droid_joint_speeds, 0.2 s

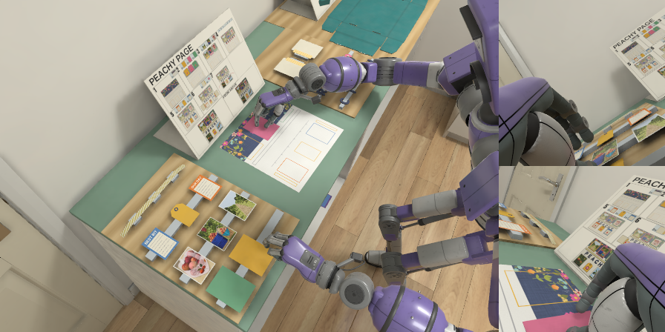R joints 73 42 -39 92 55 -41 14, 658 -157 30, 31 33 -89, 86 29 41, 9, tips 15 29 124, 15 63 126, 6 44 75, -10 40 66. L joints 36 74 -18 111 19 -3 52, 571 295 82, 65 -28 -70, -65 28 -71, 20, tips 15 -29 124, 24 -64 125, 6 -64 125, -10 -41 66. Torso joints 363. Base. Camera 581 652 947, 8 -56 -82, -99 -15 0

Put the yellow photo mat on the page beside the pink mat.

[-0.06, -0.02, -0.01, -0.04, -0.03, 0.08, -0.03, 0.89, 0.000, 0.000, 0.000, 0.000, 0.000, 0.000, 0.000, 0.000, 0.000, 0.000, 0.000, 0.000, -0.28, 0.14, 0.18, -0.24, 0.04, 0.37, 0.04, 0.79, 0.000, 0.000, 0.000, 0.000, 0.000, 0.000, 0.000, 0.000, 0.000, 0.000, 0.000, 0.000, 0.000, 0.000, 0.000, 0.00]
